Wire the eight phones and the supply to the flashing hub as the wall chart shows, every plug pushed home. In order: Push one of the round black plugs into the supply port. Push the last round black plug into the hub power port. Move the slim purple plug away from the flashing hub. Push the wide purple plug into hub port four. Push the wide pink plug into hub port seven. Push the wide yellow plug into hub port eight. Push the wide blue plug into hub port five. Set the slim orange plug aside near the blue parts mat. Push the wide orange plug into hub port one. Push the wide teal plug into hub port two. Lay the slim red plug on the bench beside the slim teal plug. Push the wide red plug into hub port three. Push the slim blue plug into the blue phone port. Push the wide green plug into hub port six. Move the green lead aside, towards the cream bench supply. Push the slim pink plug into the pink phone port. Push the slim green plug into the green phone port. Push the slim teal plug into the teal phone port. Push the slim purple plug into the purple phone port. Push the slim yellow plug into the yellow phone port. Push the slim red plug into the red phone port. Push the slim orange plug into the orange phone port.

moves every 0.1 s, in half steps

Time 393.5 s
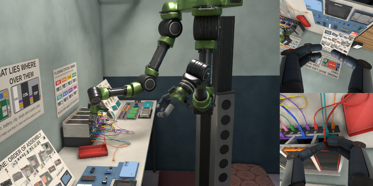C513 R423650676481597511489509401003t500490629i512510630m488510631e510589689 L517587522432568528487526404020t500519629i512482630m488482631e578599588

R486498504
hold
R494500500
R500500500
hold
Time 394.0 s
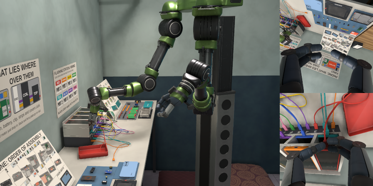C513 R422650677480597511489509401003t500489629i512510630m488510631e509589689 L517587522432568528487526404020t500519629i512482630m488482631e578599588

hold
hold
hold
Rt500509494i500493496m500494497
Rt500500499i500499500m500499500
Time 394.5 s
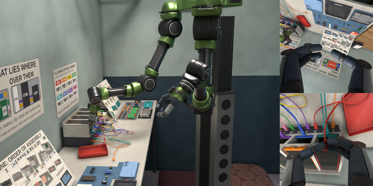C513 R423650677480597511489509401003t500489629i512510631m488510631e510590689 L517587522432568528487526404020t500519629i512482630m488482631e578599588

Rt500498500i500502500m500502500
Rt500497500i500503500m500503500
Rt500496500i500505500m500505500
Rt500495500i500506500m500508500
Rm500509501
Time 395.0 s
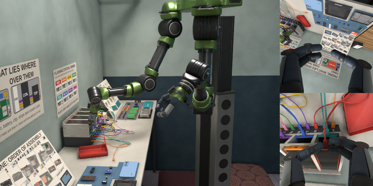C513 R422650677480597511489509401012t500484629i512515630m488511629e510589689 L517587522432568528487526404020t500519629i512482630m488482631e578599588

Rt500497501m500509502
Ri500501500m500509502
Rm500509503
R502506499496500501500m500509503
R508510500486500506500m500509503
R511514503483500507500m500509503
